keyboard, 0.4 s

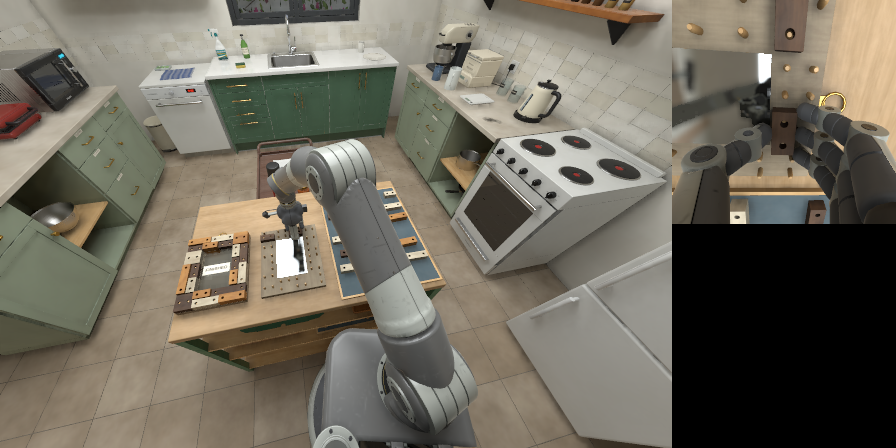R -176 768 582, -1 100 5, -21 -5 98, 26, tips 0 -26 176, 30 23 178, 0 23 178, -30 23 178. Base. Camera 814, 0 78 63, 100 0 0

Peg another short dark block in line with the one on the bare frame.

> d8 r23 s1 z18 thumb 0 -11 0 index 0 11 0 middle 0 12 0 ring 0 12 0
